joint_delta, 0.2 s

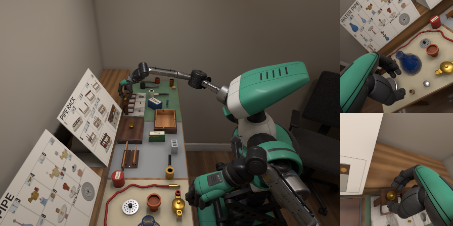R joints 110 52 -77 72 60 -77 51, 709 -383 151, 6 5 -100, 86 -50 3, 30, tips 15 25 124, 24 70 126, 6 69 125, -10 41 63, -22 40 57. L joints 110 102 -46 128 102 -95 30, 374 360 262, 0 0 -100, -100 -1 0, 31, tips 15 -24 124, 23 -70 125, 6 -70 125, -10 -41 66, -21 -39 59. Torso joints 133. Base. Camera 511 746 867, -5 -81 -59, -100 2 5

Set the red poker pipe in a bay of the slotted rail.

R511494506492502487492500t500500500i500500500m500500500r500499502l500500502 L500500500500500500500500t500500500i500500500r500500500l500500500 B500500500
